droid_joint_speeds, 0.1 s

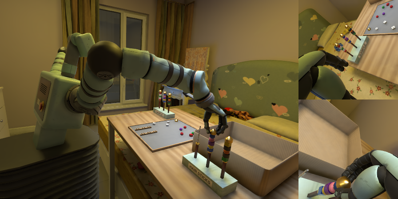R joints 64 135 -67 104 113 -52 51, 403 -622 972, -1 0 -100, 78 -62 -1, 19, tips 13 23 104, 17 55 105, 3 55 105. L joints -15 135 46 95 154 -63 6, 529 240 1078, 0 0 -100, -77 64 0, 81, tips 13 10 103, 18 -89 104, 3 -90 105. Torso joints 138. Base. Camera -140 -858 1209, 66 71 -23, 74 -67 5

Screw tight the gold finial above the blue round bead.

[-0.98, -0.22, 1.09, -0.04, -0.09, -1.51, 2.89, 0.94, 0.000, 0.000, 0.000, 0.000, 0.000, 0.000, 0.000, 0.000, 0.000, 0.01, -0.01, 0.00, 0.00, 0.00, 0.00, 0.00, 0.00, 0.000, 0.000, 0.000, 0.000, 0.000, 0.000, 0.000, 0.000, 0.000, 0.000, 0.000, 0.000, 0.00]
